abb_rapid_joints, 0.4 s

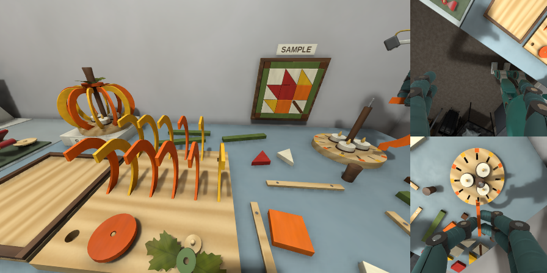R joints 93 122 -99 101 102 -77 69, 276 -610 161, -4 -6 -100, 30 -95 4, 0, tips 0 -8 145, 12 8 146, -12 9 146. L joints 107 110 -70 124 -61 101 -49, 299 370 317, 1 0 -100, 0 -100 0, 126, tips 0 75 145, 12 -74 147, -12 -74 147. Torso joints 475. Base. Head -25 29. Camera 190 -39 235, 79 -37 -48, -43 -90 0
T_ROB_R: MoveAbsJ [93.1,121.9,-99.1,101.5,102.4,-77.2,68.8], vmax, fine, tool0;
T_ROB_R: g_MoveTo 0.0;
T_ROB_R: Set_thumb [0.0,-8.2,145.0];
T_ROB_R: Set_index [11.5,8.3,146.5];
T_ROB_R: Set_middle [-11.5,8.5,146.2];
T_ROB_L: MoveAbsJ [107.0,110.2,-70.4,123.8,-60.9,101.3,-49.0], vmax, fine, tool0;
T_ROB_L: g_MoveTo 126.1;
T_ROB_L: Set_thumb [0.0,75.1,145.4];
T_ROB_L: Set_index [11.5,-74.0,146.6];
T_ROB_L: Set_middle [-11.5,-74.0,146.6];
Set_torso [475.2];
Set_base [0.0,0.0,0.0];
Set_head [-25.3,28.6];

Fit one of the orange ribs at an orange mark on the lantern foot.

T_ROB_R: MoveAbsJ [92.2,121.3,-100.0,100.8,102.0,-75.2,70.1], vmax, fine, tool0;
T_ROB_R: Set_thumb [0.0,7.6,137.1];
T_ROB_R: Set_index [11.5,-3.3,141.1];
T_ROB_R: Set_middle [-11.5,-3.7,140.8];
T_ROB_L: MoveAbsJ [106.9,110.1,-70.4,123.8,-61.0,101.3,-49.0], vmax, fine, tool0;
Set_base [0.1,0.2,0.0];
